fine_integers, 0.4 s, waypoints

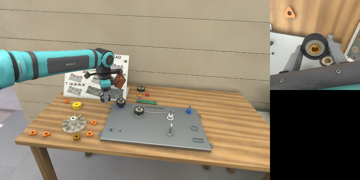R 623 -95 116, 0 1 -100, 72 69 1, 55. Camera 29 -547 595, 78 36 -50, 44 -90 4
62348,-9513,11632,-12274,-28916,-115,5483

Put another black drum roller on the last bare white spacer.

67850,-24976,11418,-12278,-28956,-4,4513
